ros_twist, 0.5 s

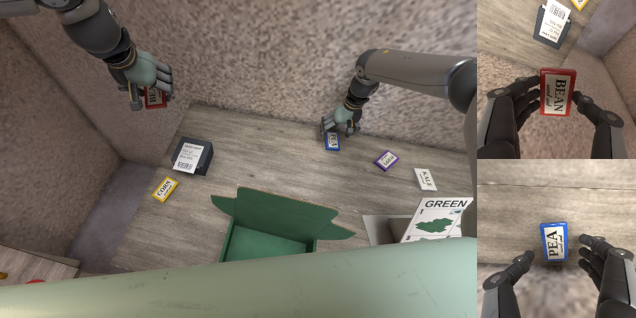R 617 -438 861, 0 -1 -100, 23 97 -1, 72, tips 0 -45 145, 23 44 146, 0 44 146, -23 44 146. L 588 165 1150, 42 -5 -91, 0 100 -6, 49, tips 0 34 145, 23 -33 146, 0 -33 146, -23 -33 147. Base. Head -6 58. Camera 125 -8 1540, 52 -5 -85, -10 -99 0

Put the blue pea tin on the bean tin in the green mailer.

right_twist: {linear: {x: -0.001, y: 0.000, z: -0.078}, angular: {x: 0.00, y: 0.00, z: 0.01}}
right_gripper: {position: 0.068}
right_thumb: {thumb_x: 0.000, thumb_y: 0.001, thumb_z: 0.000}
right_index: {index_x: 0.000, index_y: -0.003, index_z: 0.000}
right_middle: {middle_x: 0.000, middle_y: -0.004, middle_z: 0.000}
right_ring: {ring_x: 0.000, ring_y: -0.003, ring_z: 0.000}
left_twist: {linear: {x: -0.001, y: 0.000, z: 0.000}, angular: {x: 0.00, y: 0.00, z: 0.00}}
left_gripper: {position: 0.034}
left_thumb: {thumb_x: 0.000, thumb_y: 0.000, thumb_z: 0.000}
left_index: {index_x: 0.000, index_y: 0.000, index_z: 0.000}
left_middle: {middle_x: 0.000, middle_y: 0.000, middle_z: 0.000}
left_ring: {ring_x: 0.000, ring_y: 0.000, ring_z: 0.000}
cmd_vel: {linear: {x: 0.000, y: 0.000}, angular: {z: 0.000}}
head: {pan: 0.00, tilt: 0.00}
